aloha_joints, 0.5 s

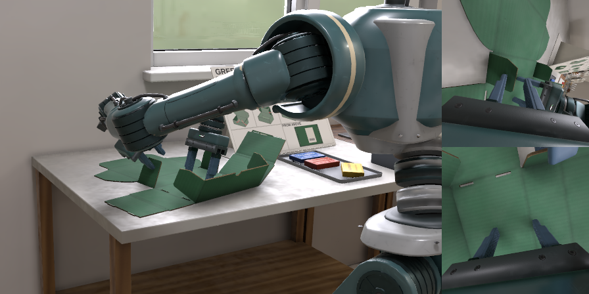R joints 71 11 -86 59 87 -68 -47, 551 2 17, -1 31 -95, 100 2 0, 70. L joints 62 30 -66 63 102 -58 21, 609 97 73, 19 -69 -70, 0 -71 70, 35. Torso joints 329. Base. Camera -579 1004 465, 70 -67 -23, -69 -73 3
[1.085, 0.522, -1.153, 1.098, 1.782, -1.009, 0.367, 0.32, 1.244, 0.194, -1.499, 1.022, 1.523, -1.190, -0.817, 0.63, 0.329, 0.000, 0.000, 0.000]

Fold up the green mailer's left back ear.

[1.064, 0.440, -1.165, 1.032, 1.753, -0.967, 0.361, 0.32, 1.229, 0.183, -1.505, 0.998, 1.520, -1.178, -0.830, 0.63, 0.329, 0.000, 0.000, 0.000]
